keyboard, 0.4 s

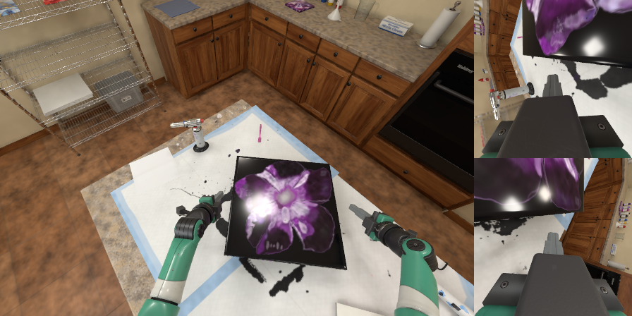R 428 715 240, -10 68 72, 26 -68 68, 0. L -63 714 291, 26 68 68, 11 68 -72, 0. Base. Head 0 57. Camera 1758, 0 84 54, 100 0 0

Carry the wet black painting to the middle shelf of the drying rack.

R> f11 L> f11
